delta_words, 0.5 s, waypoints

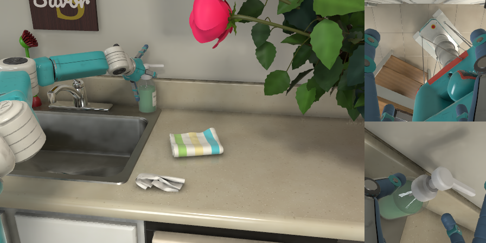R -140 423 1306, 28 47 84, 94 2 -33, 66, tips 0 -39 124, 96 0 109, 0 40 123, -90 0 114. L -650 251 695, 0 100 0, 80 0 60, 126, tips 0 73 123, 73 0 123, 0 -73 123, -73 0 123. Camera 578, 0 42 91, 100 0 0

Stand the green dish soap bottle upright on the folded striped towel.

R right 6 down 12 away 23 tipaway 0 open 1t500501500i500500500m500500500r495500496 L near 1
